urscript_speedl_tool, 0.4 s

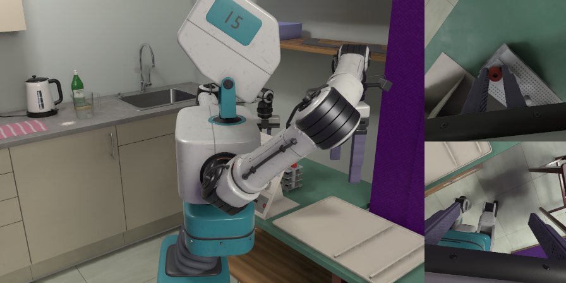R 310 415 964, 0 100 0, 5 0 -100, 128. L 217 704 1816, 0 100 0, 100 0 -5, 24. Base. Camera 821, -1 34 94, 100 2 0

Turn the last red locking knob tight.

speedl(in_tool([0.000, 0.000, 0.000, 0.00, 0.00, 0.00]), a=5) # right
rq_move(0) # right
speedl(in_tool([0.000, 0.000, 0.000, 0.00, 0.00, 2.05]), a=5) # left
rq_move(223) # left
set_base([0.000, 0.000, 0.000])
